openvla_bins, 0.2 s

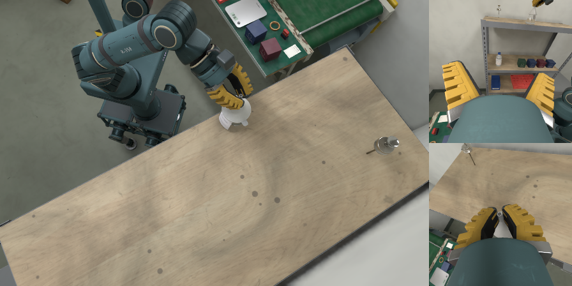R 54 -98 625, 66 61 43, -56 79 -26, 8. L -2 -707 947, 42 89 -17, -91 41 -10, 87. Camera 2238, 6 -28 -96

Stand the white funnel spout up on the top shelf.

128 128 128 128 128 128 23 128 128 128 128 128 128 254
